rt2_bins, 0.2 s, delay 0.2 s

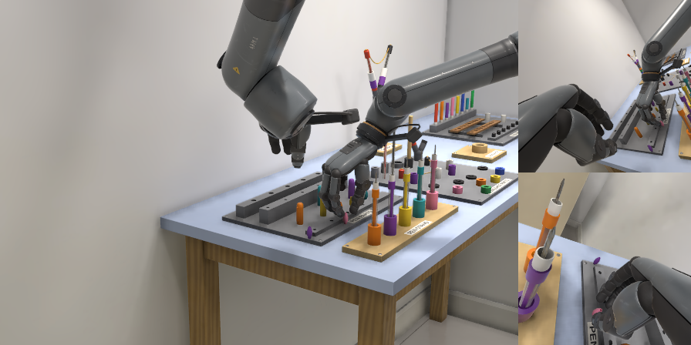R 506 -165 34, 0 0 -100, 63 77 0, 15, tips 17 31 124, 25 63 125, 6 62 125, -13 40 67. L 487 87 207, 17 -48 -86, -50 71 -50, 14, tips 17 -32 124, 25 -62 124, 6 -62 125, -14 -63 121. Camera -12 1062 491, 48 -83 -28, -87 -50 -1

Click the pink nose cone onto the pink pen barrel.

0 128 128 128 128 128 128 255 128 130 128 128 126 128 128 126 128 128 128 128 128 128 128 128 128 128 218 128 128 128 128 128 128 128 128 128 128 128 128
